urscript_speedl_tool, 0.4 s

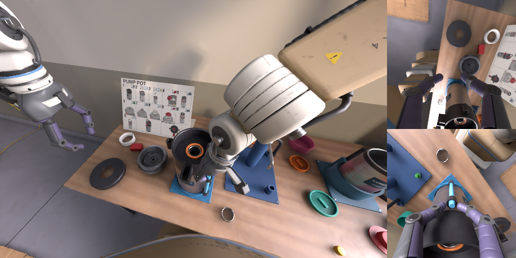R 49 385 168, -8 99 10, -87 -2 -50, 21, tips 0 -19 146, 0 19 146. L -289 265 217, 0 100 0, 1 0 100, 34, tips 0 26 146, 0 -25 147. Base. Camera 594, 0 73 68, 100 0 0

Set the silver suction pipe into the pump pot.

speedl(in_tool([0.018, -0.005, -0.094, 0.00, -0.02, 0.02]), a=5) # right
rq_move(116) # right
set_thumb([0.000, -0.061, 0.000]) # right
set_index([0.000, 0.059, 0.000]) # right
speedl(in_tool([0.000, 0.001, 0.000, 0.00, 0.00, 0.00]), a=5) # left
rq_move(187) # left
set_thumb([0.000, 0.000, 0.000]) # left
set_index([0.000, 0.000, 0.000]) # left
set_base([0.000, 0.000, 0.000])
